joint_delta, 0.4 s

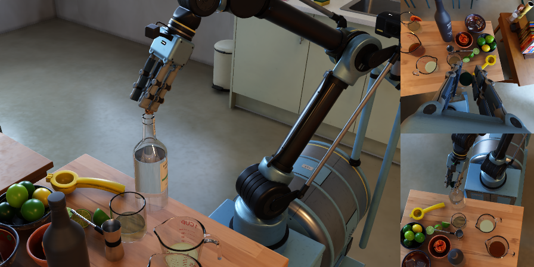R joints 29 -31 62 6 57 -12, 596 -159 327, 52 -19 -84, -33 -94 1, 31. Camera 1271 479 816, -69 -49 -54, -59 81 2

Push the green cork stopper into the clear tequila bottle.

R502500511502500497487
